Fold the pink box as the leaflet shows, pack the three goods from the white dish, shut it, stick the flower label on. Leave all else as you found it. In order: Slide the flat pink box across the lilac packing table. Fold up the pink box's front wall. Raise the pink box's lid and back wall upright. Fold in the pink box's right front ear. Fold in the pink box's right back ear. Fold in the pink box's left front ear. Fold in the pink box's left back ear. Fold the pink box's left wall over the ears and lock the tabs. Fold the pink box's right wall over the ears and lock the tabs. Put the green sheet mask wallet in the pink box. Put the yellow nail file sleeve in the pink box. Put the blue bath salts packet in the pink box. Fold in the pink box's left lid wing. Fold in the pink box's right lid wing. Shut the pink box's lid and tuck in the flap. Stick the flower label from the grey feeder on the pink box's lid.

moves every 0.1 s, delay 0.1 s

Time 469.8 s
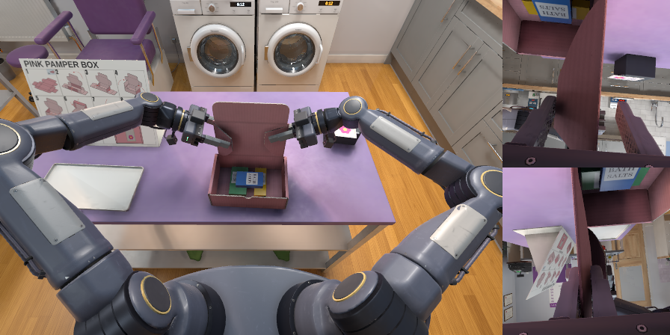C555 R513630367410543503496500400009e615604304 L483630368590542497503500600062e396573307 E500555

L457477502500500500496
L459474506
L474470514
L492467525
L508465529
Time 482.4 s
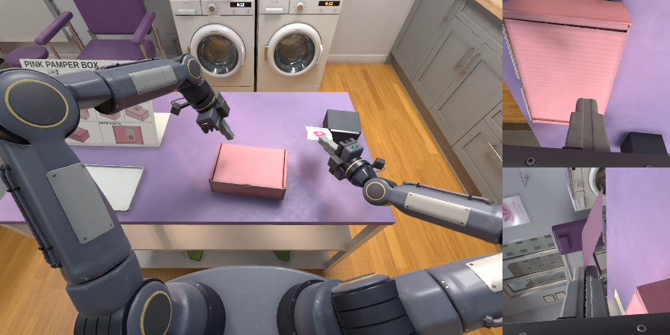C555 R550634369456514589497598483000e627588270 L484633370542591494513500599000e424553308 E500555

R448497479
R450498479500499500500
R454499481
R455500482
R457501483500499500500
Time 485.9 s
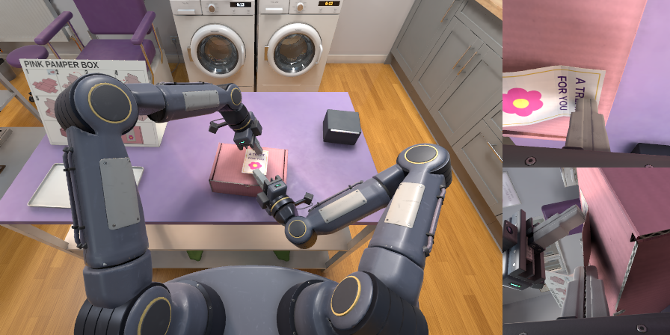C555 R502649350454514588498598483000e596608322 L507652371542591494513500599000e438562320 E500555

hold
hold
hold
hold
R500499498
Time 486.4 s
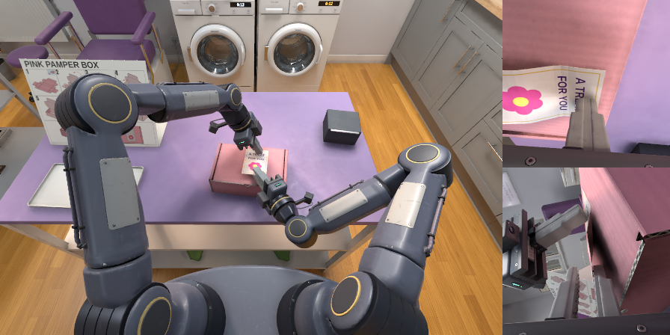C555 R502648350454514587497598482014e596607322 L507652371542591494513500599000e438562321 E500555

R499498491
R499497483
R502497477
R505499476
R506501479
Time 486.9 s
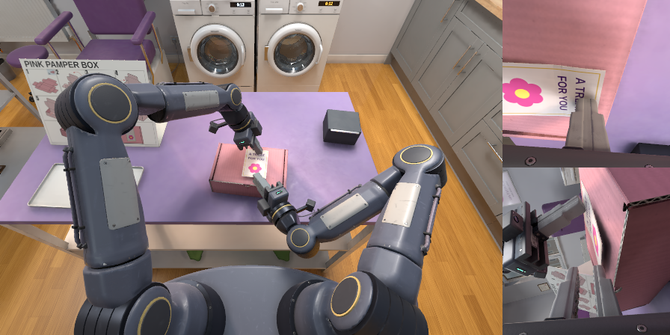C555 R503647342454514587498598482014e595609323 L507652371542591494513500599000e438562321 E500555

R505503483500500500540
R502505490501500500540
R500506496501500500540
R497506500500500500540
R496505502500500500540
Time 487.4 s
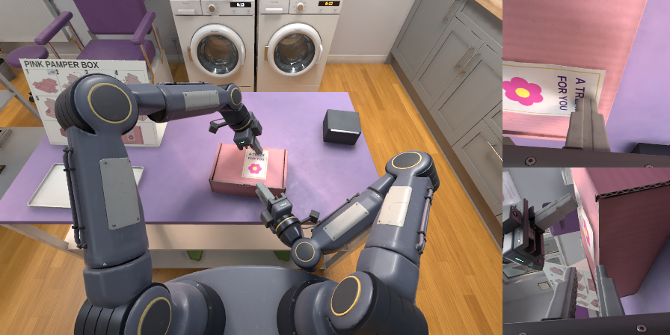C555 R504650336454514588498599483025e594616324 L507652371542591494513500599000e438562321 E500555

R495503504500500500529
R494500505
R494499506
R495499506
R497500504
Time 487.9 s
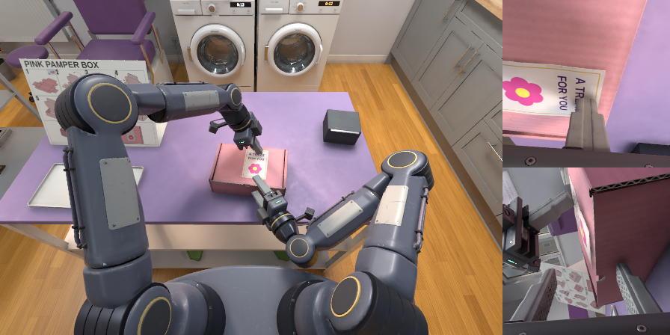C555 R501651339454514588497599483061e592616325 L507652371542591494513500599000e438562321 E500555

hold
hold
L499503494
L498503487
L497503480
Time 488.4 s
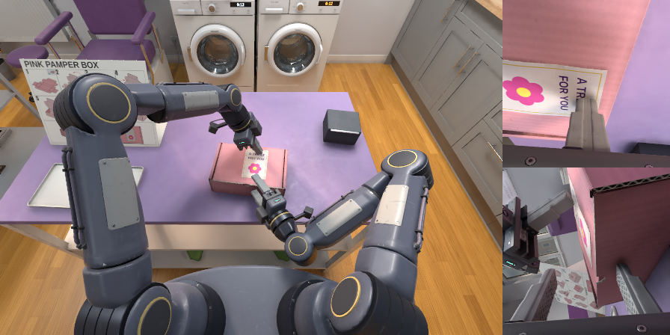C555 R501651340454514587498598483061e592616325 L506652370542591495513499599000e438562320 E500555

L497503477
L497503477
R500499500 L497503477
L497503477
L497502478
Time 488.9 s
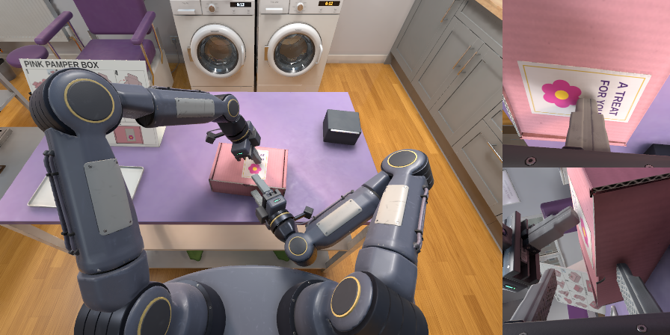C555 R501651340454514587498598482062e592616325 L505653360542591496513499599000e436557316 E500555

L498502477
L498502478499500500500
L497503478
L497502479
L498502482
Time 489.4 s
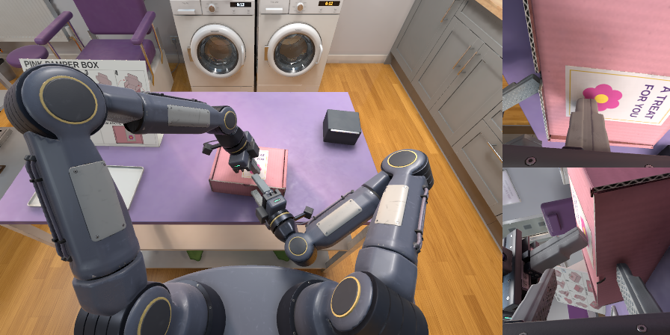C555 R501651340454514587498598483061e592616325 L504653350542591496513499599000e434553311 E500555

L499502489
hold
hold
hold
R505492496501493500518 L500495498
R511483491501486500500 L498486498499500500540
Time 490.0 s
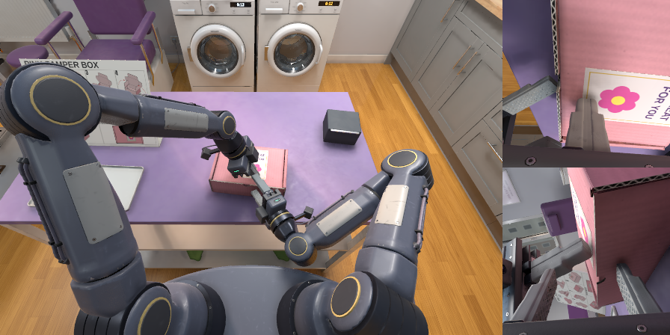C555 R501651340454514587498598483061e592616325 L503653347542591495513499599000e433551309 E500555

R517476490500483500500 L488472501500500500540
R520472493500483500500 L475464503500500500540
R524470499500484500500 L463465504500500500540
R527471503500485500500 L457471504500500500540
R527476506500488500500 L459477504500500500540
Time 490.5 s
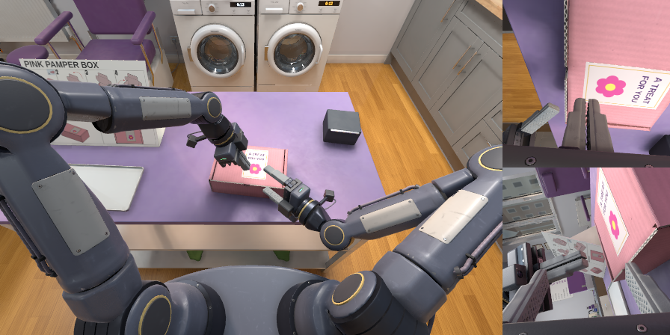C555 R510638337431513571502599484079e612582299 L494639348542591495513500599009e426545300 E500555

R528479508499490500500e519485438 L460479505500500500540
R528481510500491500500e510488452 L462481505500500500540
R529481511500492499500e491473470 L462481503500500500528
R527481510500491500500e479463485 L463481503
R515488504e485477495 L476488502
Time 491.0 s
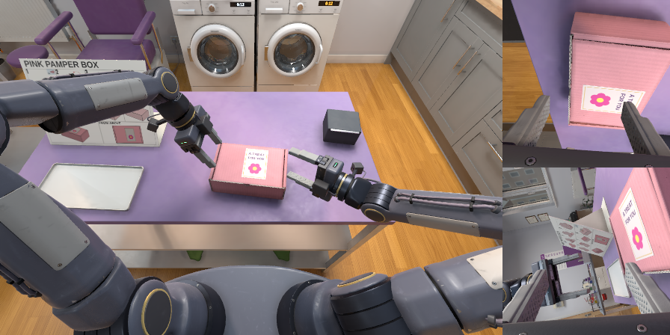C555 R526626343419514557506599484079e617566269 L472628351542591495513500599080e418542289 E500555

R505495500e494493499
R500499499500499500500
hold
hold
hold
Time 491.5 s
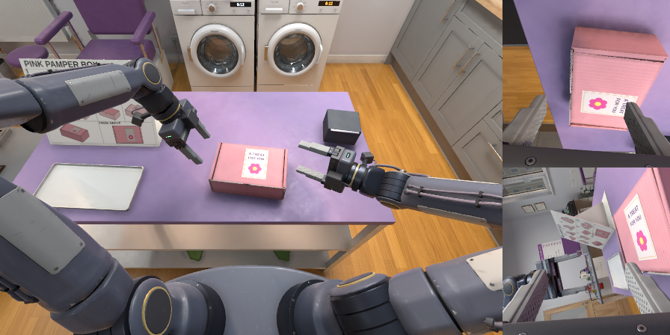C555 R530623344416515552507598484079e613560268 L466625352542591495513500599080e416542287 E500555

hold
L499499499
hold
hold
hold
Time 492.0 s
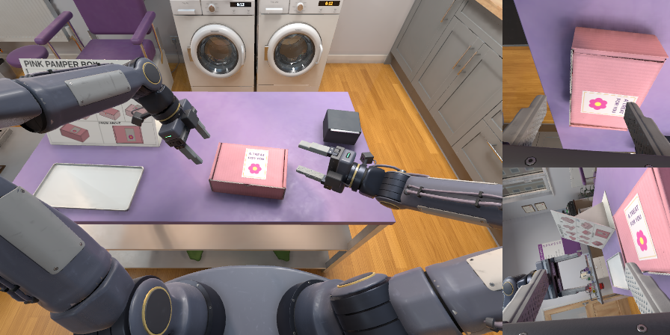C555 R530623344416514552507598484079e613560268 L466625352542591495513500599080e416542287 E500555

hold
hold
hold
hold
hold
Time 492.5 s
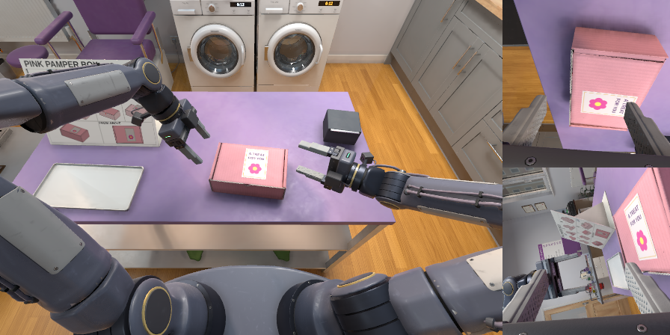C555 R530623344416514552507598484079e613560268 L466625352542591495513500599080e416542287 E500555

done
